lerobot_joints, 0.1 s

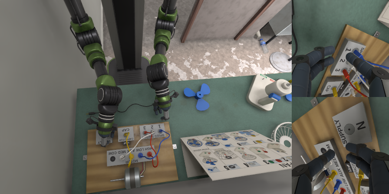R joints -17 12 93 141 53 43, 667 -135 92, 38 -11 -92, -87 29 -40, 20, tips 0 -19 145, 12 18 147, -12 18 147. L joints -18 0 109 148 56 42, 583 128 90, 36 0 -93, 89 30 35, 21, tips 0 19 146, 12 -18 146, -12 -19 146. Torso joints 614. Base. Camera 718 -8 776, -33 10 -94, 13 99 6
{"right_j1.pos": -16.5, "right_j2.pos": 12.2, "right_j3.pos": 92.9, "right_j4.pos": 141.4, "right_j5.pos": 53.0, "right_j6.pos": 43.3, "right_grip.pos": 16, "right_thumb_x.pos": 0.0, "right_thumb_y.pos": -18.9, "right_thumb_z.pos": 145.4, "right_index_x.pos": 11.5, "right_index_y.pos": 18.3, "right_index_z.pos": 146.5, "right_middle_x.pos": -11.5, "right_middle_y.pos": 18.0, "right_middle_z.pos": 146.7, "left_j1.pos": -17.6, "left_j2.pos": 0.0, "left_j3.pos": 108.7, "left_j4.pos": 148.2, "left_j5.pos": 56.0, "left_j6.pos": 42.3, "left_grip.pos": 16, "left_thumb_x.pos": 0.0, "left_thumb_y.pos": 19.1, "left_thumb_z.pos": 145.5, "left_index_x.pos": 11.5, "left_index_y.pos": -18.5, "left_index_z.pos": 146.5, "left_middle_x.pos": -11.5, "left_middle_y.pos": -18.7, "left_middle_z.pos": 146.3, "t1.pos": 613.5, "forward.pos": 0.0, "left.pos": 0.0, "turn_left.pos": 0.0}

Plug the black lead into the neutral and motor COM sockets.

{"right_j1.pos": -17.2, "right_j2.pos": 10.2, "right_j3.pos": 96.6, "right_j4.pos": 142.9, "right_j5.pos": 57.3, "right_j6.pos": 29.5, "right_grip.pos": 16, "right_thumb_x.pos": 0.0, "right_thumb_y.pos": -18.2, "right_thumb_z.pos": 145.6, "right_index_x.pos": 11.5, "right_index_y.pos": 17.9, "right_index_z.pos": 146.4, "right_middle_x.pos": -11.5, "right_middle_y.pos": 17.6, "right_middle_z.pos": 146.7, "left_j1.pos": -19.5, "left_j2.pos": 0.3, "left_j3.pos": 109.8, "left_j4.pos": 147.4, "left_j5.pos": 61.7, "left_j6.pos": 31.2, "left_grip.pos": 16, "left_thumb_x.pos": 0.0, "left_thumb_y.pos": 18.9, "left_thumb_z.pos": 145.5, "left_index_x.pos": 11.5, "left_index_y.pos": -18.1, "left_index_z.pos": 146.3, "left_middle_x.pos": -11.5, "left_middle_y.pos": -18.5, "left_middle_z.pos": 146.3, "t1.pos": 613.5, "forward.pos": 0.0, "left.pos": 0.0, "turn_left.pos": 0.0}
